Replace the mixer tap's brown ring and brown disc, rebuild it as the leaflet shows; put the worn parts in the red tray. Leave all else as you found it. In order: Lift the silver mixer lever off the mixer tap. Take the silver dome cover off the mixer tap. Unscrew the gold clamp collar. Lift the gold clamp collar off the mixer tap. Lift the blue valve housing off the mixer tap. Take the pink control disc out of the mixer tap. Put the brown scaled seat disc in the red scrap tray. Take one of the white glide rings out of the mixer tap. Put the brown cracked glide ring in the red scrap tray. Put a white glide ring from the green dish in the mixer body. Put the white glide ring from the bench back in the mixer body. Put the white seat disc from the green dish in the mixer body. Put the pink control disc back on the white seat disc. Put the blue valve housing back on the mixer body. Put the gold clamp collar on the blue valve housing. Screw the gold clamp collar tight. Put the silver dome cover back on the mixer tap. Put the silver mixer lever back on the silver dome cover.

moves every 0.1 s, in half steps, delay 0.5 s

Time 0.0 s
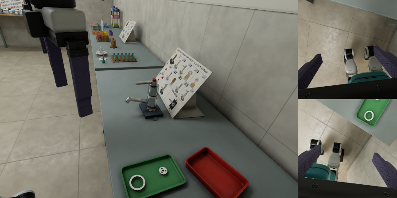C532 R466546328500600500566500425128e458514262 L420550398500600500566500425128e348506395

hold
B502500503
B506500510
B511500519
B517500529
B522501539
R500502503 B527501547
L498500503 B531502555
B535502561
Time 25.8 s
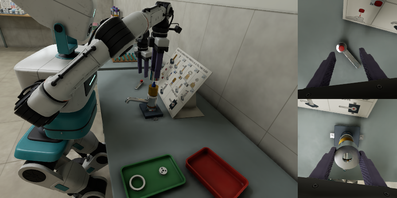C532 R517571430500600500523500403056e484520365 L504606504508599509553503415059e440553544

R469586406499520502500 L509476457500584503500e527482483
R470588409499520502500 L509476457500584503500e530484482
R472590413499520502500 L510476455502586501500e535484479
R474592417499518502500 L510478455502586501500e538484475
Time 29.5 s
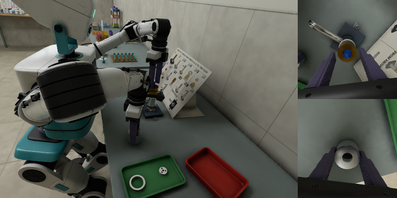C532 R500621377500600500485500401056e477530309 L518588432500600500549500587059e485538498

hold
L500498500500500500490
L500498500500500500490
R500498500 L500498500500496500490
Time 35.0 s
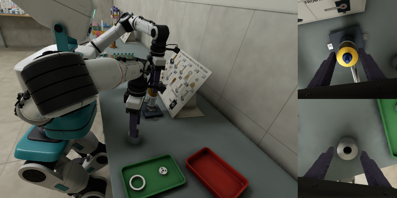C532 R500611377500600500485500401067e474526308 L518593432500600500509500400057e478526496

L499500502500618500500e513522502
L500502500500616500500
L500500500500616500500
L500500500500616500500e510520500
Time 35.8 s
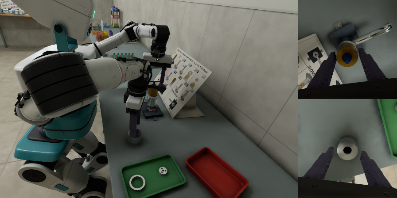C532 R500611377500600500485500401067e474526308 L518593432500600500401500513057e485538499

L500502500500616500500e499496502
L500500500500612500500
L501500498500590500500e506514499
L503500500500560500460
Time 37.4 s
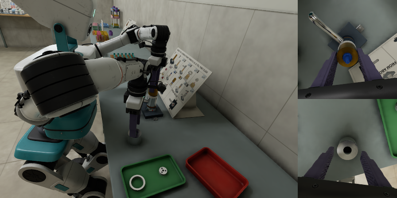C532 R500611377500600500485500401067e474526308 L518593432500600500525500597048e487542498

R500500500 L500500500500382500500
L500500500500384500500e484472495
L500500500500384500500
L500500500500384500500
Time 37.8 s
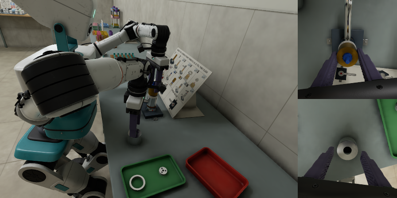C532 R500611377500600500485500401067e474526308 L518593432500600500442500582048e485537498

L498500499502384501500
L498500499502382501500
L498500499502382501500e482472487
L500500500500384500500
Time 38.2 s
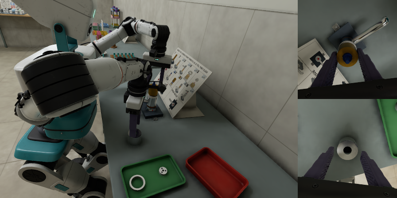C532 R500611377500600500485500401067e474526308 L518593432500600499400500506048e482532498

L500500500500384500500e481470486
L500500500500384500500
L500500500500384500500e478470479
L500500500500382500500
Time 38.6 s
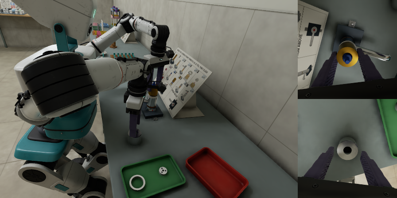C532 R500611377500600500485500401067e474526308 L518593432500600500433500426048e479527496

L500500500500382500500e489484487
L500500500500384500500e500496497
L500500500500384500500e501500498
L500500500500382500500e503502500
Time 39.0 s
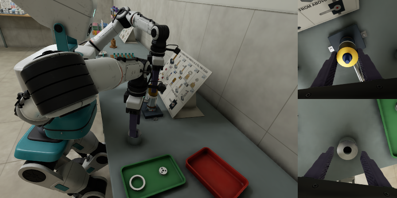C532 R500611377500600500485500401067e474526308 L518593432500600500515500401048e475521493

L500500500502382501500
L500500500500388500500
L500500500500412500500
L500500500500440500510
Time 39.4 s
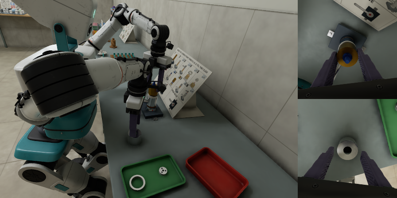C532 R500611377500600500485500401067e474526308 L518592432500600500587500450048e472517491

L500500500500468500509
hold
hold
hold
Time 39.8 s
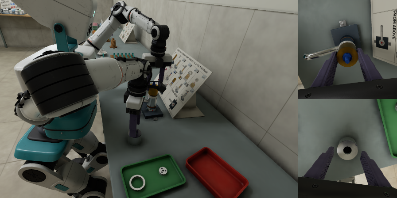C532 R500611377500600500485500401067e474526308 L518592432500600500594500533048e470515489

hold
hold
hold
L500500500500522500500e502502501
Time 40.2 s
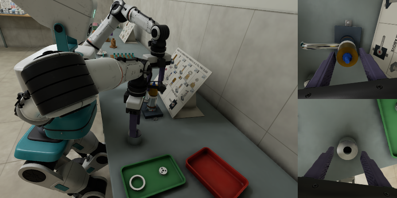C532 R500611377500600500485500401067e474526308 L518592432500600500586500552058e469513488

L500500500500548500500
L500500500500578500500
L500500500500604500500e522526521
L500500500500614500500
L500500500500616500500e523530519
L499502502502616501500
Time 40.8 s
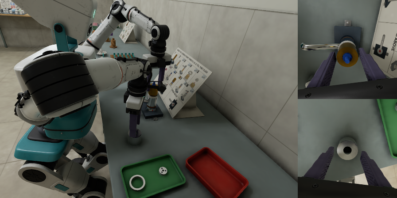C532 R500611377500600500485500401067e474526308 L518592432500600500589500545057e469513488

L499500502502616501500e521530512
L500500500500616500500
L500500500500616500500e519528511
L500500500500616500500
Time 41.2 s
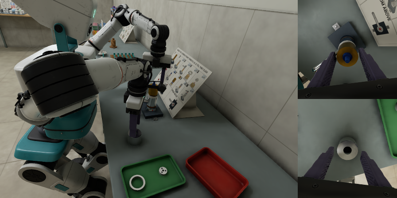C532 R500611377500600500485500401067e474526308 L518592432500600500597500475057e473519492

L500500500500618500500e517526507
L500502500502618501500
L500500500500616500500e515524503
L500500500500616500500
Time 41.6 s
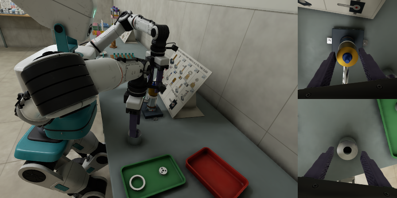C532 R500611377500600500485500401067e474527308 L518592432500600500551500414057e478526496

L500500500500616500500e513522502
L500500500500616500500
L500500500500616500500
L500502500500618500500e510522500
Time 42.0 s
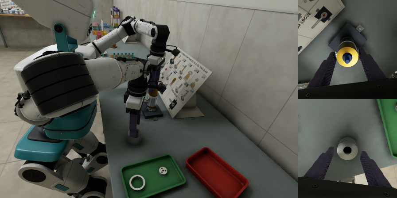C532 R500611377500600500485500401067e474526308 L518592432500600500454500411057e482532498

L500500500500618500500
L500500500500616500500e508516499
L500500500500616500500
L500500500500616500500e506512499
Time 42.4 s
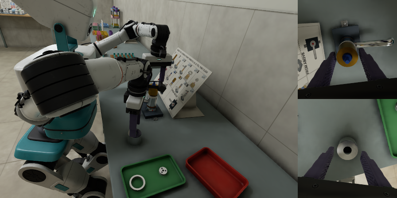C532 R500611377500600500485500401067e474526308 L518592432500600500402500479057e485537499

L501500498500616500500e500500500
L500500500500618500500
L500500500498612499500e498496503
L500502500498588499500
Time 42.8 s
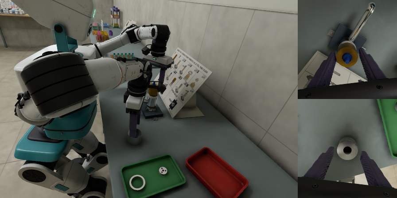C532 R500611377500600500485500401067e474526308 L518592432499600500423500564057e487542498

L500498500500560500460e497498500
L500500500500532500460
L500500500500510500460
hold
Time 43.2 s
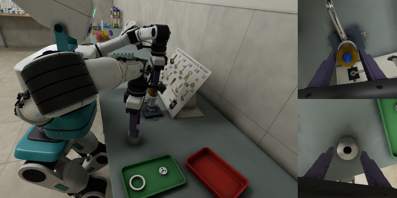C532 R500611377500600500485500401067e474526308 L518592432500600500501500600057e488544498

L500500500500500500460
L500500500500500500490
L500500500500496500490
L500500500500478500490
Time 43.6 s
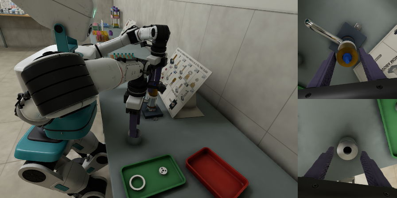C532 R500611377500600500485500401067e474527308 L518592432500600500548500588057e488543498

L500500500500454500500
L500500500500422500500e493482500
L500500500500396500500
L500500500500386500500e490478500
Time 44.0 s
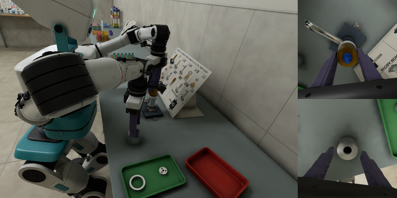C532 R500611377500600500485500401067e474527308 L518592432500600500549500587048e488543498

L500500500500384500500
L500500500500382500500e487476498
L500500500500382500500
L500500500500384500500e485474497
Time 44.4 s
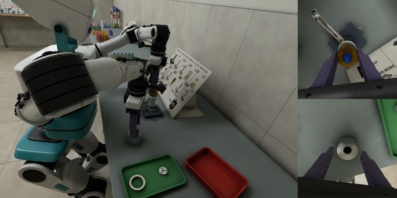C532 R500611377500600500485500401067e474526308 L518592432500600500525500597048e487542498

L499500502500384500500
L499500502500382500500e485472494
L499500502502382501500
L499500502502384501500e484472491
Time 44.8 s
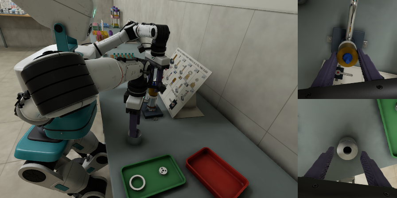C532 R500611377500600500485500401067e474526308 L518592432500600500433500575048e484537498

L499500502500384500500
L499500502500384500500e482470487
L497500500502384501500
L498500499500382503500e480470483
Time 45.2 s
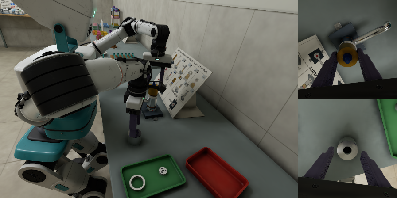C532 R500611377500600500485500401067e474526308 L518592432500600500400500495048e481531498

L498500499499382502500
L498500499500384500500e477470481
L498500499500384500500e483478485
L498500499500384500500e491488491
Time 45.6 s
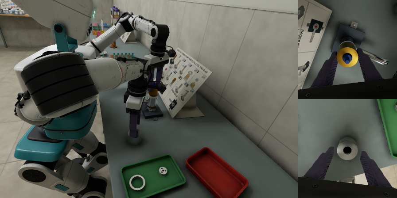C532 R500611377500600500485500401067e474526308 L518592432501600500441500419048e477525496

L498500499500384500500e498496496
L498500499500384500500e501500498
L498500499500384500500
L498500499500382500500
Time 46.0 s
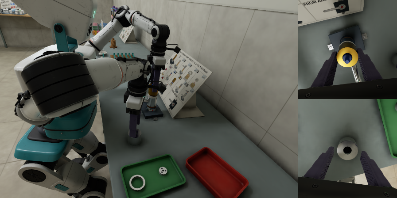C532 R500611377500600500485500401067e474526308 L518592432500600500527500404048e473518492

L500500500500388500500
L500500500500412500500
L500500500500440500510
L500500500500468500509e491490489
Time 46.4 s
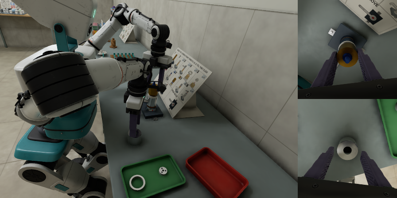C532 R500611377500600500485500401067e474526308 L518592432500600500592500460048e471517491

hold
hold
hold
L500500500500500500500
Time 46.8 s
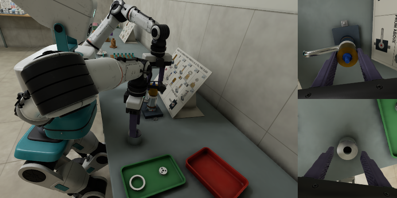C532 R500611377500600500485500401067e474526308 L518592432500600500592500538048e468513487

hold
hold
L500500500500522500500
L500500500500548500500
